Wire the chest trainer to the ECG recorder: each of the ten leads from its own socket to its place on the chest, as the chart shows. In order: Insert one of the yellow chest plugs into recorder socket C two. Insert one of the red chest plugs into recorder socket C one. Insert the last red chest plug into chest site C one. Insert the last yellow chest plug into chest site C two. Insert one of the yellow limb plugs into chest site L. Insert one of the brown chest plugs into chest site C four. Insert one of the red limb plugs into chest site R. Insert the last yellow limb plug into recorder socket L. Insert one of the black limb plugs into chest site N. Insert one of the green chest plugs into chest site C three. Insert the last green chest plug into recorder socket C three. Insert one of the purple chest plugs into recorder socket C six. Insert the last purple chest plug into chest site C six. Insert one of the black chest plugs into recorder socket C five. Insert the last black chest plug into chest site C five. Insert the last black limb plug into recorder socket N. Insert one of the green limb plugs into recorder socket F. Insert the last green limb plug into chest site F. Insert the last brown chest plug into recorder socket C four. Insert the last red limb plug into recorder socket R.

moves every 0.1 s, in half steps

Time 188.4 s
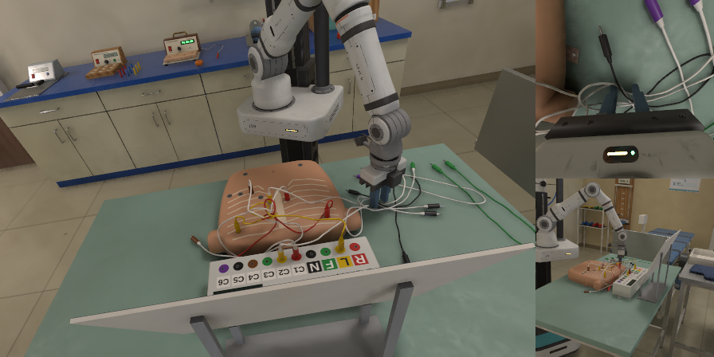C538 R557647397500600502586499551027e529515445

R500490502504498504500
R500486502508494508500
R500482500510492512500
R500484500512492514500
R500486502514492514500
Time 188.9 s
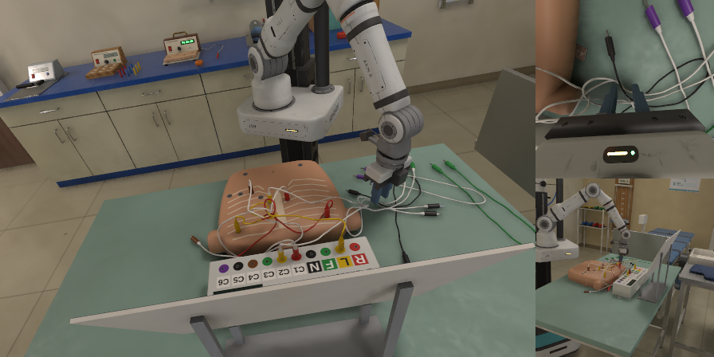C538 R557644398491599510583502556027e530516445

R500486504516490514500
R500486504516488516500
R498488504516488516500
R498490504518490518500
R496490504518488518500
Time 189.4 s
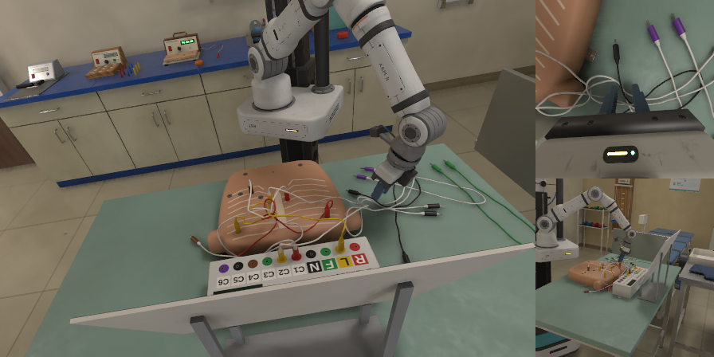C538 R557640399476594523577504564027e534521443

R498492504518488518500
R498492506520488517500
R498492506521488519500
R496494508521486519500
R496494508521486519500
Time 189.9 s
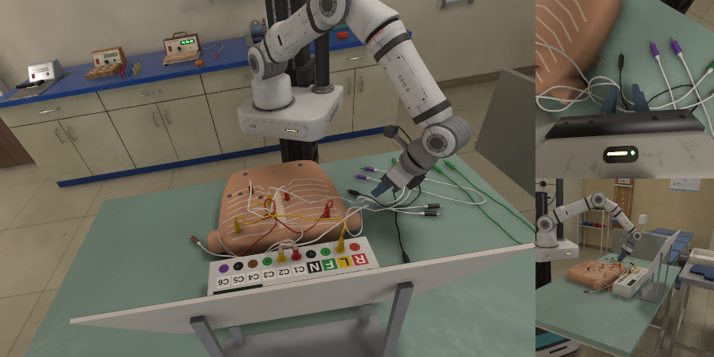C538 R556638400458584535568503573027e539530440

R496496508523486521500
R498498508523486521500
R496498510523486521500
R494498510523486521500
R496500508518488518500
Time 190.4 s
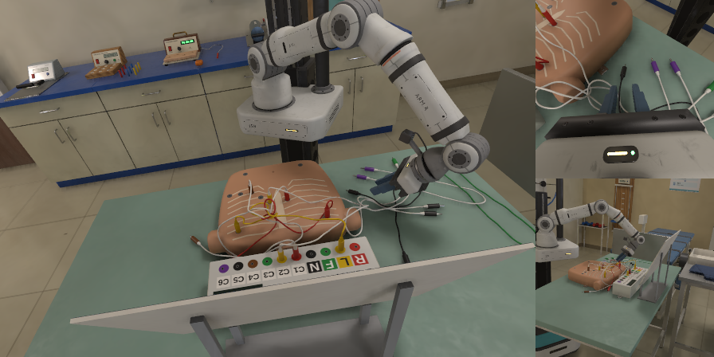C538 R555638402439567544558500581027e545543437

hold
R498498502502498504500
hold
R500500500
hold
hold
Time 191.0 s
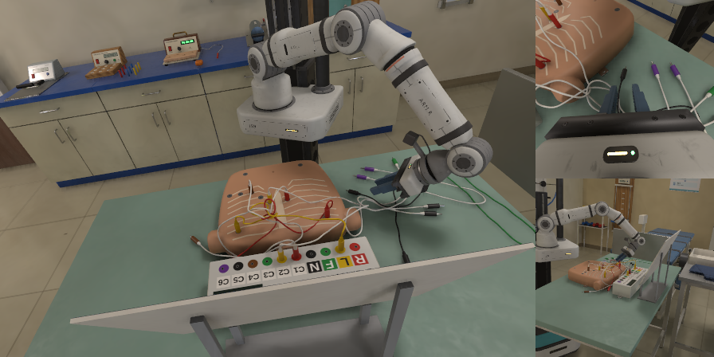C538 R555638403437564544557500582027e547546437

R484508510494510492500
R471514521488518484500
R461516527484524482500
R465518527484526482500
R465522525484526482500
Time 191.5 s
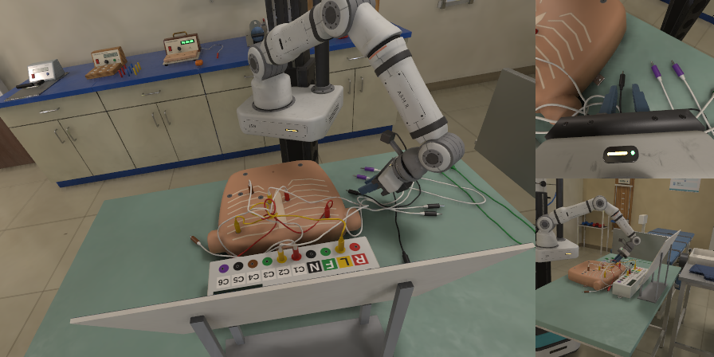C538 R549641407451574545568500573027e540534437

R467522523486524482500
R474520517490514488500
R484516508
R492512504
R496508502
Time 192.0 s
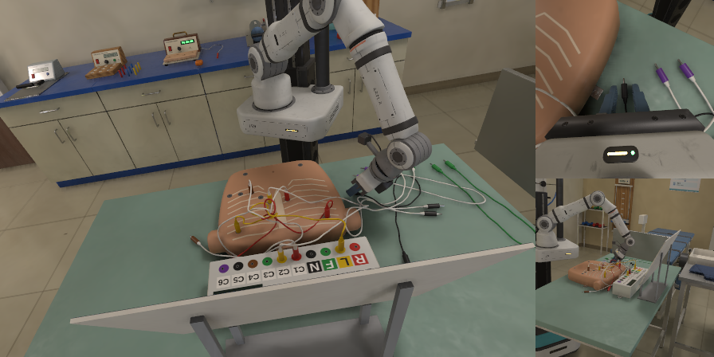C538 R543646411462581544576500565027e534528437

R500504500
R500502500
R500502500
hold
hold
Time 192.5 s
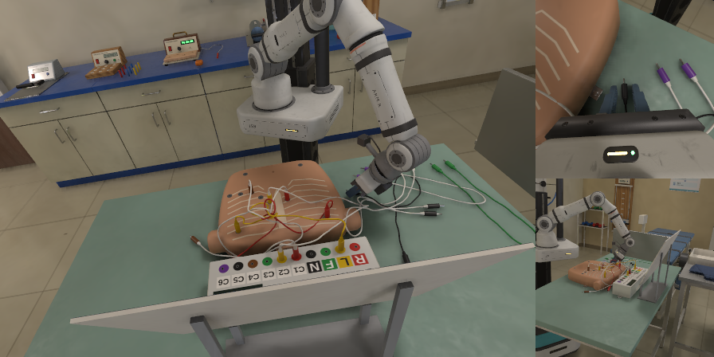C538 R543647411462581544576500565027e534529437

hold
R500498500500500500473
hold
hold
R500500500
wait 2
